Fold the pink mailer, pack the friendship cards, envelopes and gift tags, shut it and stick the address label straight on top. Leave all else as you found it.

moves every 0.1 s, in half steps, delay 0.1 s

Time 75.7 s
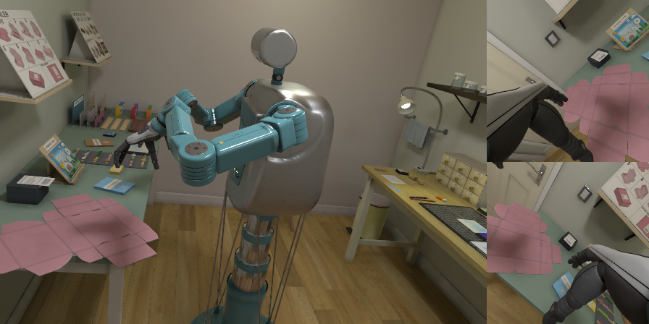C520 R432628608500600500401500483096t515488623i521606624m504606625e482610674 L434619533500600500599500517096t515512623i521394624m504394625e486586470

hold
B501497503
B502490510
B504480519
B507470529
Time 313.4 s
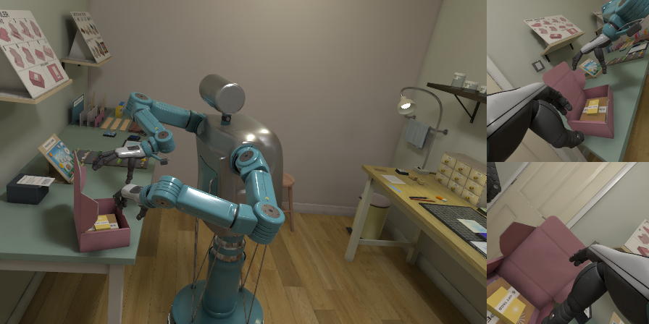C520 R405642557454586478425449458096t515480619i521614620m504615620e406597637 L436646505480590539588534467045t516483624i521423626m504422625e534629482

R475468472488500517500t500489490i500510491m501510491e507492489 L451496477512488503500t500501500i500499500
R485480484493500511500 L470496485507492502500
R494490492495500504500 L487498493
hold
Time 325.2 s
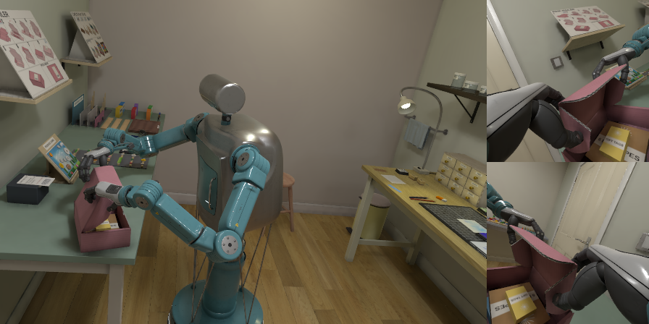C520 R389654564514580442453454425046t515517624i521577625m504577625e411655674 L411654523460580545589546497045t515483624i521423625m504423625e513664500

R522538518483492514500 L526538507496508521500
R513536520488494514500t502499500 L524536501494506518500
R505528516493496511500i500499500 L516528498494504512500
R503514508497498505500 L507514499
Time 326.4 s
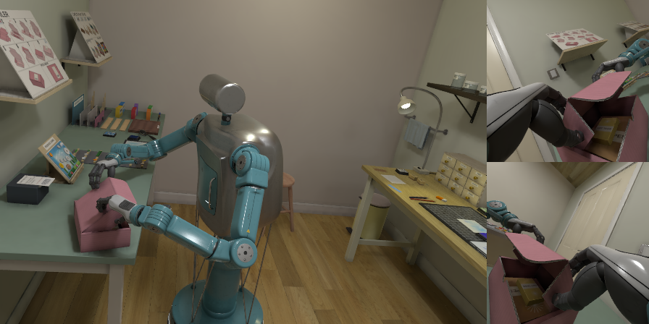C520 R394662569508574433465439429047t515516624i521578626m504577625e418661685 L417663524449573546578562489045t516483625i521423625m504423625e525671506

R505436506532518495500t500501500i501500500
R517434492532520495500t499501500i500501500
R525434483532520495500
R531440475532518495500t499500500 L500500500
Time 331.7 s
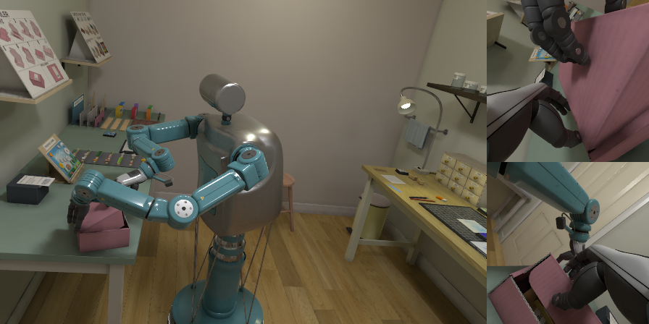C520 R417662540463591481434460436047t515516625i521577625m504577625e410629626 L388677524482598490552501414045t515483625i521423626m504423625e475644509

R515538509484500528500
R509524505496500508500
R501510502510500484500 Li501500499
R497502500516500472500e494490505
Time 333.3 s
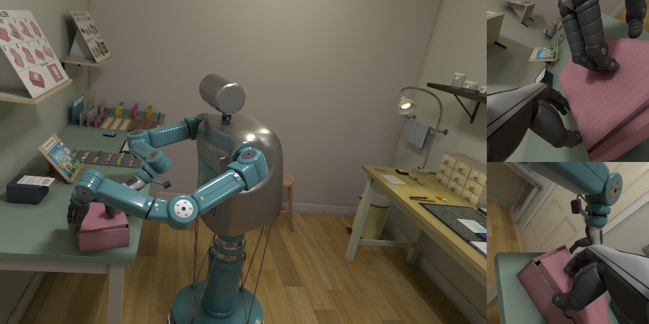C520 R420672542486599493427485434046t515516624i521577625m504577625e411634627 L388677524482598490552501414046t515483625i521422626m504423625e476644509

R501518502505500491500e500500500
R500502500i500500501 L498498501
R500468500i500501501 L489484496500502500500
R500436500502500499500i500502501m500498500 L483468488500504500500
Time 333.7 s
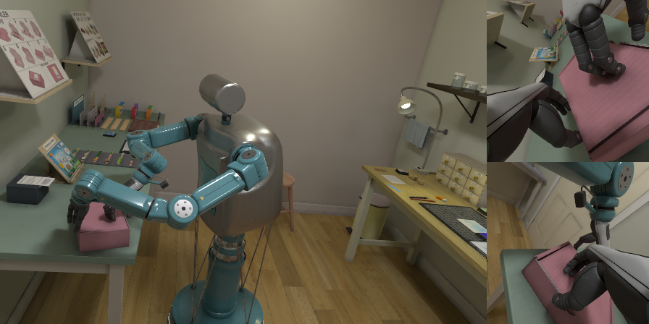C520 R420673542492600496426491433045t515516624i521574625m504578625e411634627 L388677524482598490551501414045t515483625i521423626m504423625e475644510

R500430500i500502500m500499500 L499456470
R500448500m500501500 L526456449
R502464499m500501500 L541458436
R500474500 L546458435
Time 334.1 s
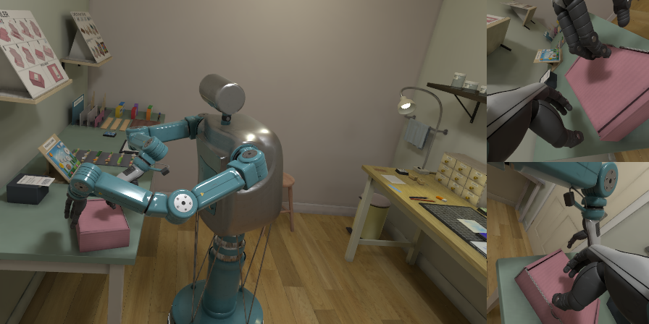C520 R420661542492600496426492433046t515516624i521577626m504577625e410628626 L390668516481598491550501413045t515483625i521423626m504423625e474639508

R500476500 L549460436
R500478500 L547462440
R500486500 L528478462
L510492487
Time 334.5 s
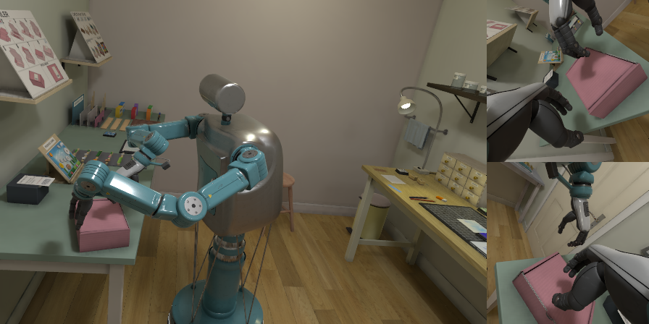C520 R421656542492600496426492433046t515516624i521577626m504577625e410626625 L399660503481598491550502413045t515483625i521423626m504423625e481636500

hold
hold
hold
B501509501
B503523504
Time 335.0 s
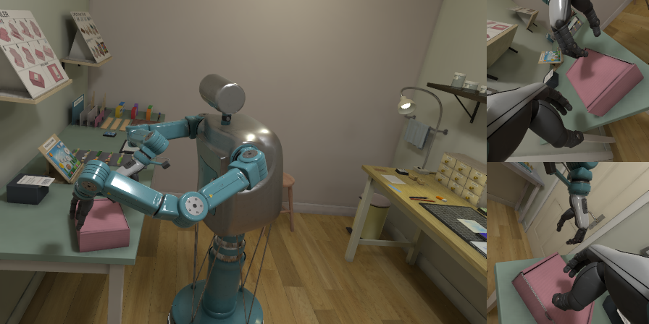C520 R421656542492600496426492433046t515516624i521577626m504577625e410625625 L399659502481598491550501413045t515483625i521423626m504423625e482636499

B504533505
B504532505
B502519503
hold
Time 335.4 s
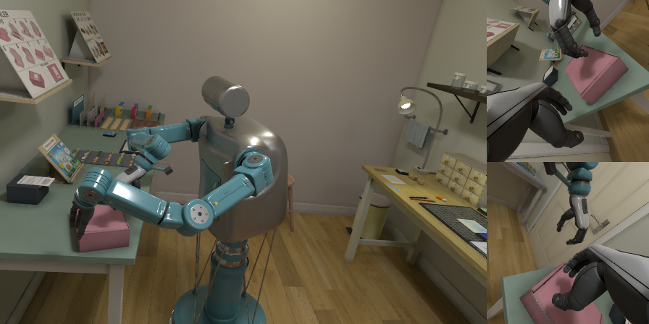C520 R426656529492600496427492432046t515516624i521577626m504577625e414626612 L405660489482598491551502414045t515483625i521423626m504423625e487636488

hold
hold
hold
hold
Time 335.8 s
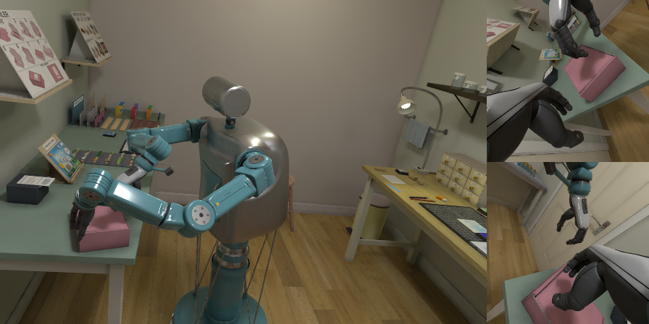C520 R426656529492600496427492432046t515516624i521577626m504577625e415625611 L405659489482598490551501414045t515483625i521423626m504423625e488636487

hold
hold
hold
R467500526495508509500t500504500i500496500m500496500
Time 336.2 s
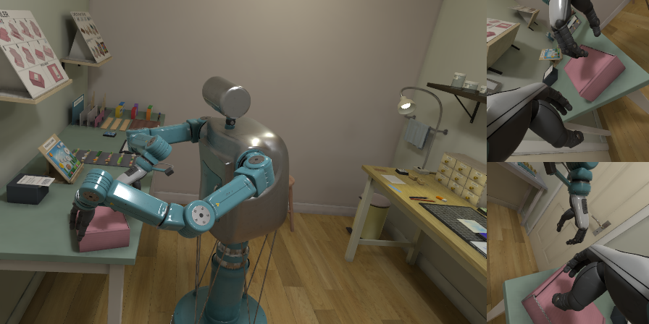C520 R426656529492600496427492432046t515516624i521577626m504577625e414625611 L405660488482598490551501414045t515483625i521423626m504423625e488636487

R433500554489518519500t500509500i500495500m500490500
R418500568485522522500t500510500i500495500m500493500
R420502566485522522500t500504500i500494500m500495500
R420502564486520524500t500503500i500494500m500497500e472502571
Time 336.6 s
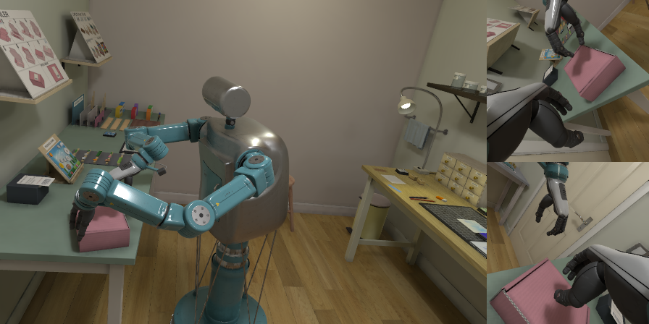C520 R413655539479597490421477443031t515524624i521572626m504570625e410627621 L405659489482598491551501414045t515483625i521423626m504423625e488636487

R419500565487520523500t500499500i500499500m500499500e476500570
R419500565486522524500t501506499i500496499m500497499e482504571
R420502564486522524500t500499500i500499500m500499500e488508568
R419502562486520524500t500506499i500494499m500497499e491508566
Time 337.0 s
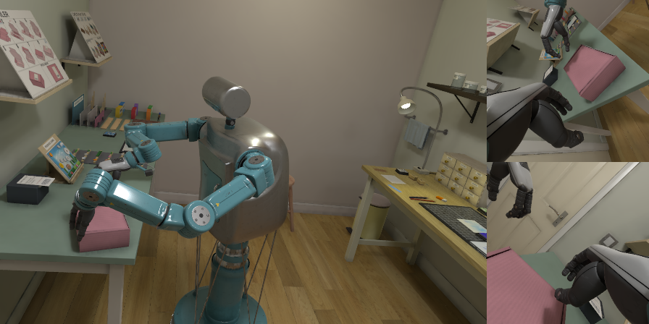C520 R395655553460590485420458458025t515527624i521567625m504567625e405628636 L405659488482598491551501414045t515483625i521423626m504423625e488636487

R419502562487520523500t500500501i500500501m500500501e494510563
R419502562486522521500t500504500i500498500m500499500e497510561
R420502564485522522500t500498500i500502500m500501500e501510556
R420502564486522524500t500499500e504512553
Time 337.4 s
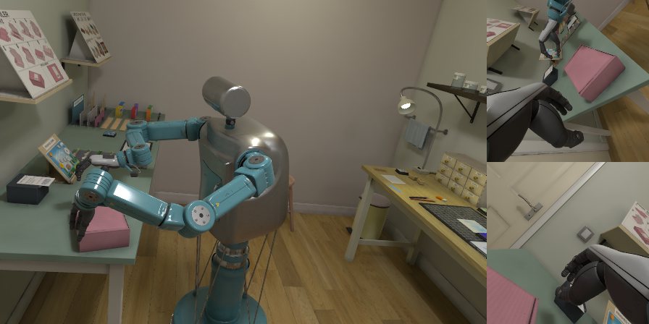C520 R377655566444581483423441476021t515529624i521565625m504566625e404630650 L405659488482598491551501414045t515483625i521423626m504423625e488636487

R419504562486522524500i500502500e505512547
R419502562486522524500e505510542
R421504561487520523500e506510536
R427502556488518520500e507510531
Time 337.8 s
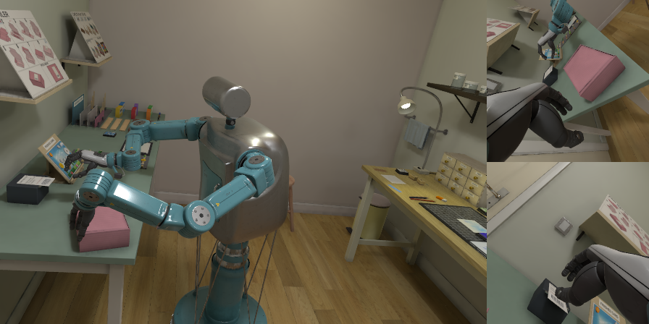C520 R360655580428568486432427494024t515528624i521566625m504567625e405632660 L405660488482598491551501414045t515483625i521423626m504423625e488636487

R438502547488516517500e506510521
R455502533491512515500e503508510
R472500520495508509500
R487500510
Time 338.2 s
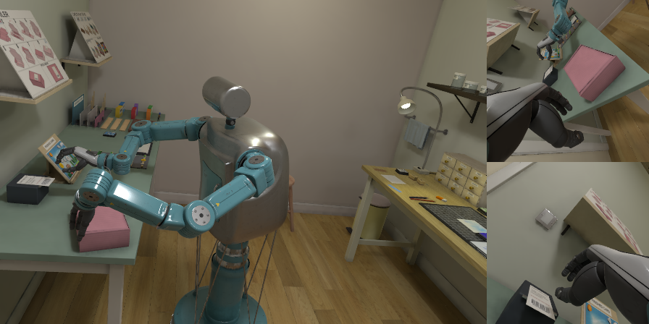C520 R348655589419558489441419506024t515528624i521566625m504567625e406634665 L405660488482598490551501414045t515483625i521423626m504423625e488636487

hold
hold
hold
R496534498
R492568499
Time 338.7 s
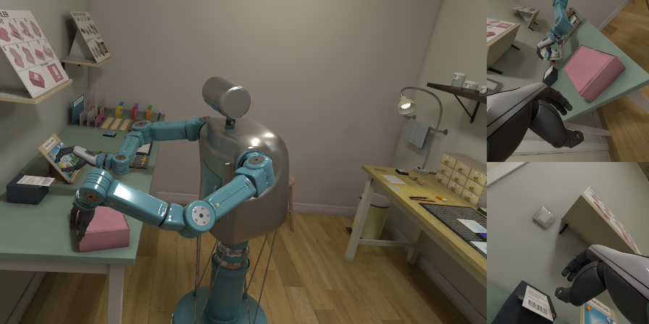C520 R347655590419557490442419507024t515528624i521566625m504567625e406634665 L405659488482598490551501414045t515483625i521423626m504423625e488636487

R489584499e509534485
R485576497e508528481
R476552496
R468526495
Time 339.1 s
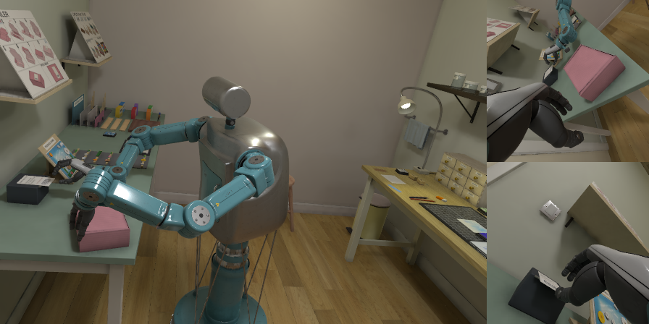C520 R345670590419557490442419507024t515528624i521566625m504567625e408641662 L405659488482598490551501414045t515483625i521423626m504423625e488636487

R462508494
R465502495
R478500497
hold
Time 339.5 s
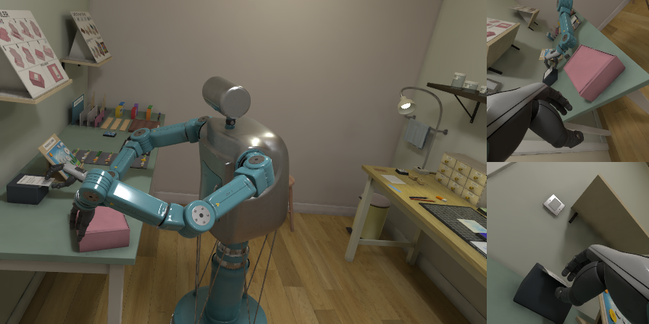C520 R337674589419557490442419507024t515528624i521566625m504567625e408642659 L405660488482598490551501414045t515483625i521423626m504423625e488636487

hold
hold
Rt500504500i500495500m500496500
hold
Rt500504500i500495500m500496500
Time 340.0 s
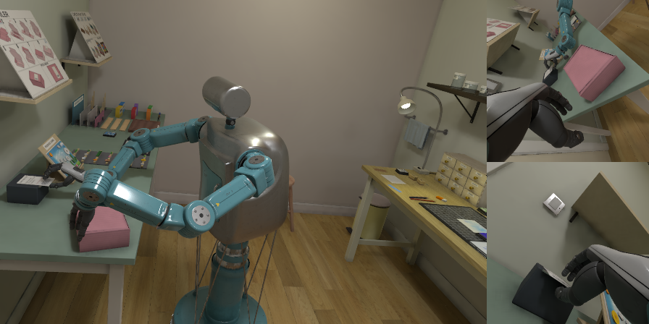C520 R336674589419557490442419507022t515528624i521565625m504566625e408642659 L405660488482598490551501414045t515483625i521423626m504423625e488636487

Rt500504500i500495500m500496500
Ri500495500m500496500
Rt500503500i500495500m500495500
Rt500504500i500495500m500495500
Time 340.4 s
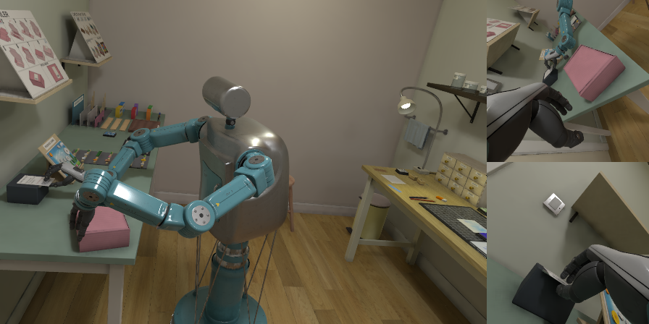C520 R336674589419557490442419507011t515533624i521559625m504560625e408642659 L405660488482598490551501414045t515483625i521423626m504423625e488636487

Ri500495500m500495500
Rt500504500i500494500m500495500
Rt500502499i500498499m500499499
Rt501509497i499495497m500497498
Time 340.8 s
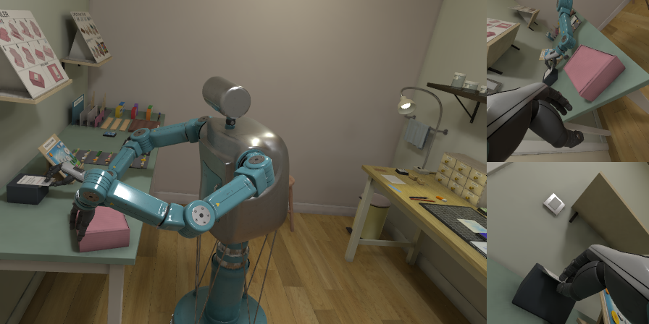C520 R336674589419557490442419507004t515536625i521553626m504556626e408642659 L405659488482598490551501414045t515483625i521423626m504423625e488636487

Rt501516494i499491495m500495497
Rt502517493i499490494m500494497
Ri499488495m501493497
Rt501513495i499488495m501492497
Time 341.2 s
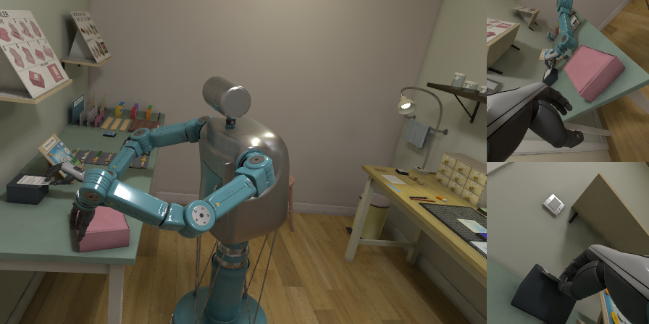C520 R336673589418557490442419507000t515540623i521553625m504556625e408642659 L406659488482598490551501414045t515483625i521423626m504423625e488636487

Rt501512496
hold
R501500502
R503492500
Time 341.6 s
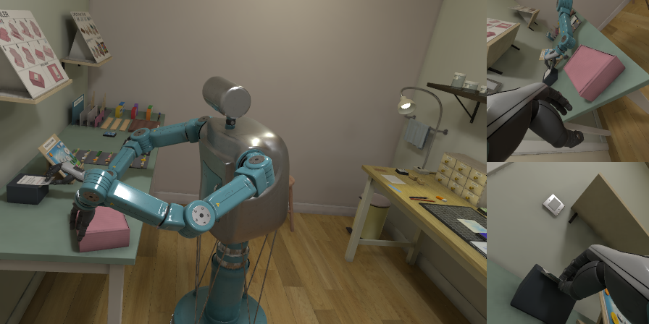C520 R336673589418557490443418507000t516540623i521552625m504556625e408642659 L405659488482598490551501414045t515483625i521423626m504423625e488636487

R507482499
R511472501
R515462503e494478515
R515458503e493476513
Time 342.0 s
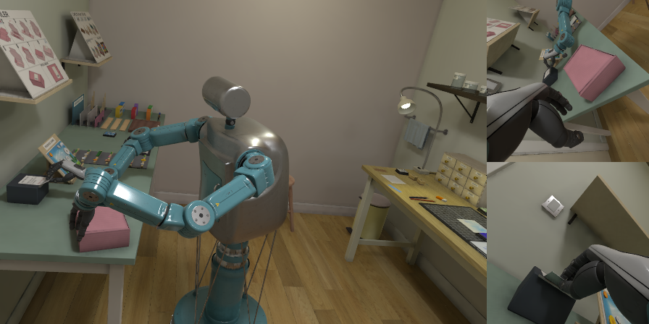C520 R338670589419557490442419507000t516542623i521551625m505553625e407641660 L405660488482598491551501414045t515483625i521423626m504423625e488636487

R518456503e494478515
R524454504e497478518
R528450503
R529448505
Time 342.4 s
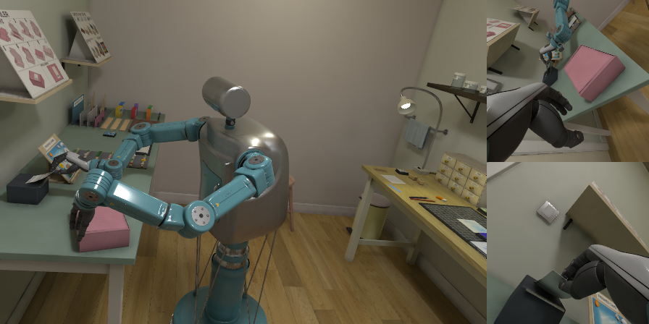C520 R342661590419558490442419507000t516541623i521551625m505553625e406636664 L405659488482598490551501414045t515483625i521423626m504423625e488636487

R522462503
R511482501
hold
hold
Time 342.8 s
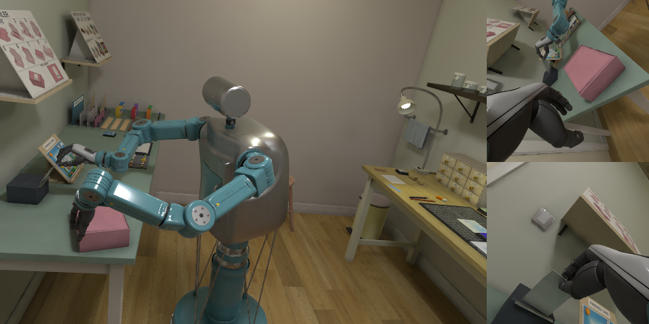C520 R346653590419558490442419507000t516541623i521551625m505553625e406633666 L405659488482598490551501414045t515483625i521423626m504423625e488636487

R542500498500494500500 L497504538502502493500t500497500i500504500m500502500
R586498495500490500500e503504513 L494508576507504487500t500495500i500506500m500505500
R606496495500488500500e503506508 L492510593509506483500t500495500
R605498493500490500500e503508500 L494510589509506483500m500504500
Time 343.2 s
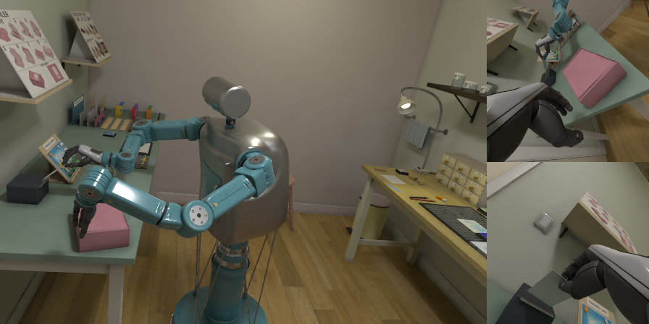C520 R355653589419558487442419505000t516541623i521551625m505553625e407634667 L405660496486599493550501413040t515481625i521427626m504425625e486637489

R605498493500490500500e502512493 L495510581508506484500t500495499i500504499m500501500
R605498493500488500500e502516486 L495508571506504488500t500499500i500500499m500501500
R605498493500488500500e505532481 L496506549505504491500i500499500m500501500
R605500490500488500500e514554476 L498504530503502495500
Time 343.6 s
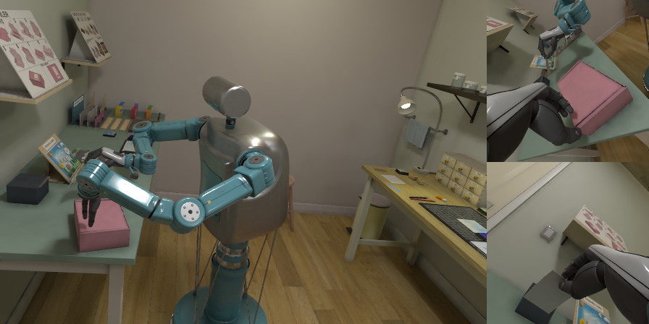C520 R377652588421557480442419500000t516541623i521551625m505553625e407636666 L405662514497600498547499412032t515476624i521431625m504428625e480638495

R603500485500488500500e525572467 L498502514
R596496472500488500500e531578455 L499500506
R570496444500488500500e534574440
R544496417500486500500e538568432
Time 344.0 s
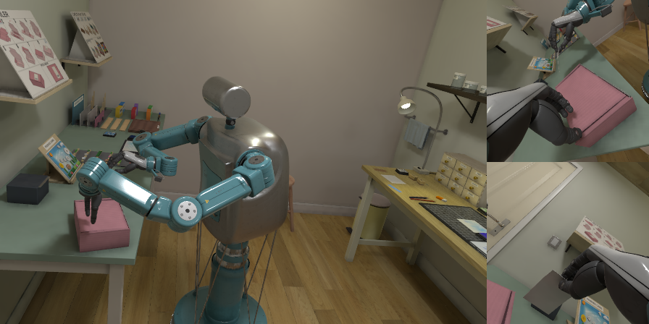C520 R398651583423557473442419495000t516541623i521551625m505553625e411649659 L405663518500600499546500411034t515477625i521429625m504429625e479638496

R520496403501488502500e540560432
R505496401500488500500i499488495e544554437
R499496406500488500500e544544442
R499498419498490501500e531526449
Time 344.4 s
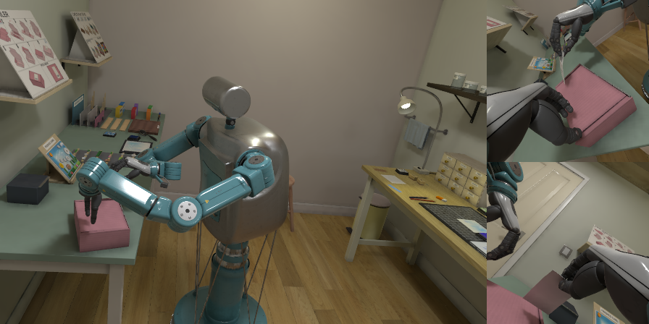C520 R404650564425558467442419489000t516541623i521551625m505553625e420662645 L405663518500600499546500411034t515477625i521429625m504429625e479638496

R498498443498492501500
R498498466
R499498483
hold
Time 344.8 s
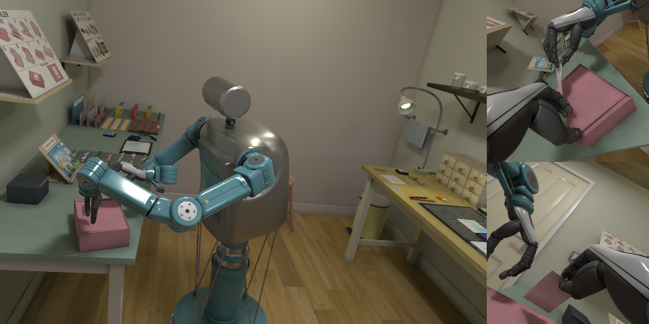C520 R403650551427558463443419487000t516541623i522551625m505553625e424666636 L405663518500600499546500411034t515477625i521429625m504429625e479638496

hold
hold
R506522501504498502500
R511542501505498503500
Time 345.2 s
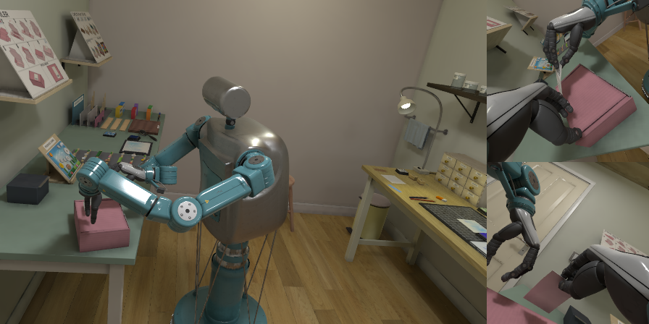C520 R404650550427557463443419487000t516541623i522551625m505553625e424665636 L405663518500600500546500411034t515477625i521429625m504429625e479638496

R512548503505500503500
R512542503
R514538504e507510509
R516534508
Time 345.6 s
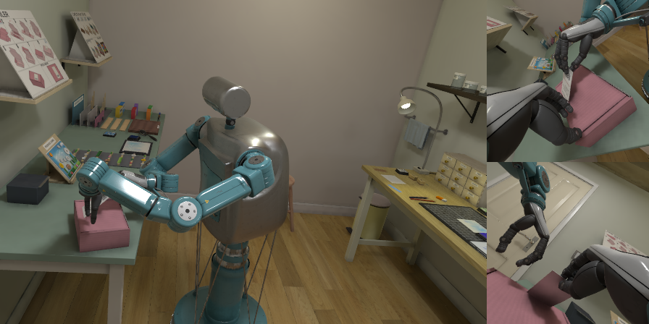C520 R406659551426557464445418483000t516541623i522551625m505553625e426669638 L405663518500600500546500411034t515477625i521429625m504429625e479638496

R517534509
R517536509
R513536507
R511534507
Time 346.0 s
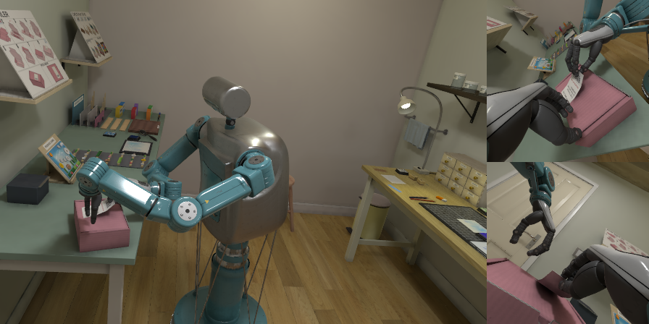C520 R409666552426557464445418484000t516541623i522551625m505553625e429671640 L405663518500600500546500411034t515477625i521429625m504429625e479638496

R505522503
hold
hold
hold
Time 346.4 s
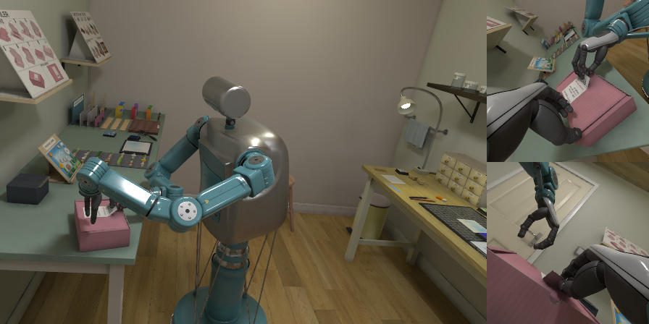C520 R411671553426557464445418484000t516541623i522551625m505553625e431673642 L405663518500600500546500411034t515477625i521429625m504429625e479638496

L479508537
L459516576
L448520595500502500500
L450520591500502500500
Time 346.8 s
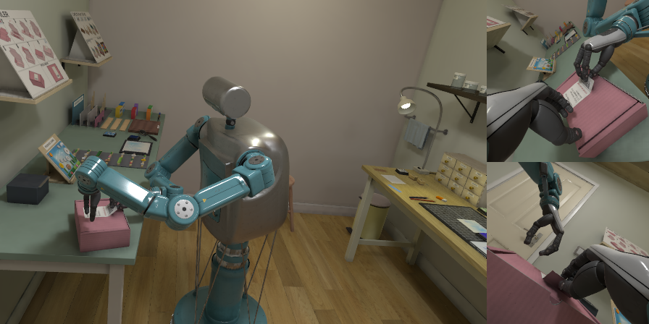C520 R411671553426557464445418483000t516541623i522551625m505553625e431673642 L400665526500600500546500411033t515477625i521429625m504429625e475639501

L457524581
L464528564
L479530537
L493528513
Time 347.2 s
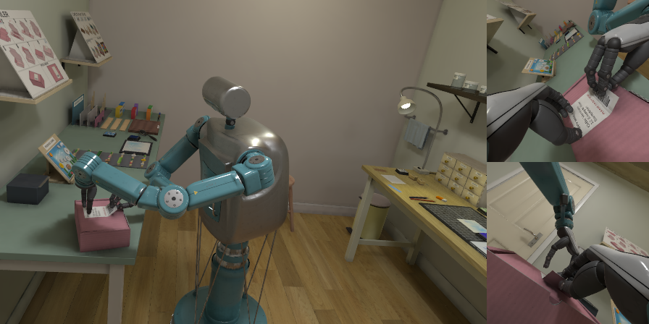C520 R411671553426557464445418483000t516541623i522551625m505553625e431673641 L392670543500600500545499411034t515477625i521429625m504429625e468638513

L500518503
L502510499
hold
hold
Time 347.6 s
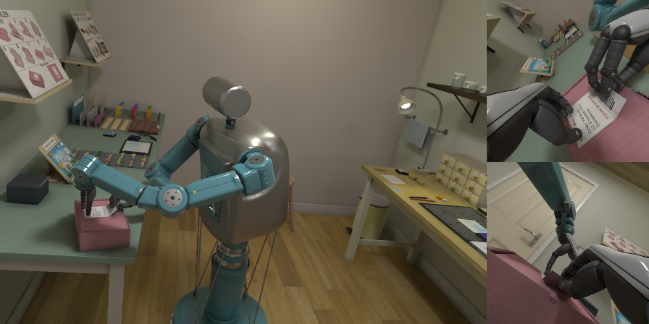C520 R411671553426557464445418484000t516541623i522551625m505553625e431673642 L391672545500600500545500411034t515478625i521429625m504429625e467639514

L502498499
L504490499
Rt502511496 L523488510
L539494520
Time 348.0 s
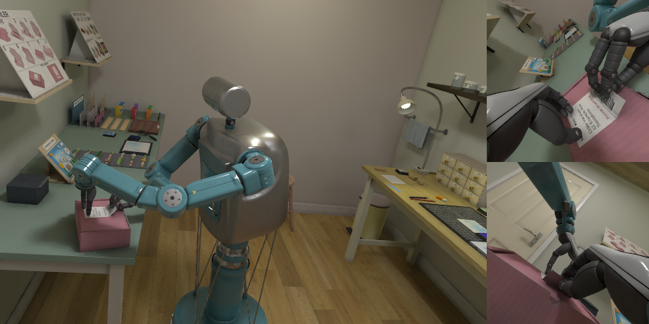C520 R411671553426557464445418483000t516541623i522551625m505553625e431673642 L391672545500600499545499411033t515478625i521429625m504429625e467639514

L531510516
L512522506
L503518500
L500510500
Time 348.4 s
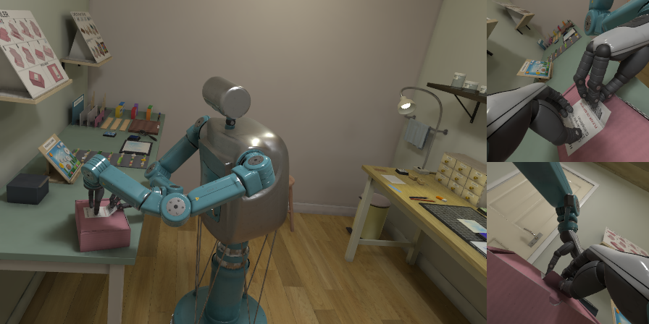C520 R411671553426557464445418483000t516541623i522550625m505553625e431673642 L396673547500600500545500411033t515478625i521429625m504429625e471644511

hold
hold
R496496498507500489500t501506498i499494497m500497498
R492492496512500480500t500499500i500499500m500499500e492490486
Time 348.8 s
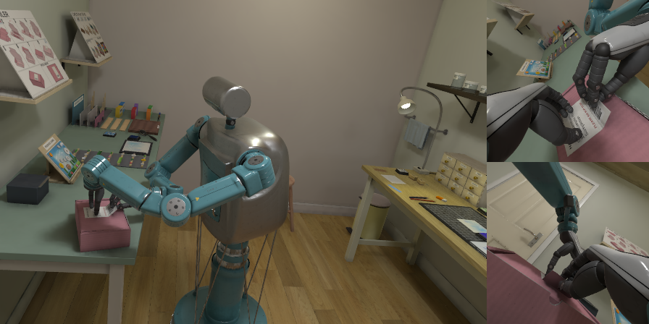C520 R411671553426557464445418483000t516541623i522550625m505553625e431673642 L396673547500600499545500411034t515478625i521429625m504429625e471644511

R491492495513500474500i500501500m500501500e491488482
R492494496513502477500t500498500i500502500m500502500 Lt501499500
R495496497509502485500t500498500i500502500m500503500 Lm499500501
Rt500497500i500503500m500503500
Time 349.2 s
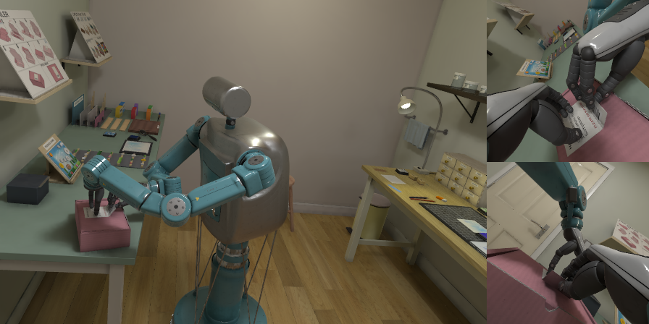C520 R410670553436571470432430477000t516540623i522552625m504554625e429671639 L396673547500600499545500411034t515478625i521429625m504429625e471644511

Rt500492501i500508500m500506500
Rt500490501i500508500 Lm500499501
Rt499490501i499506500
R500500500t500492501
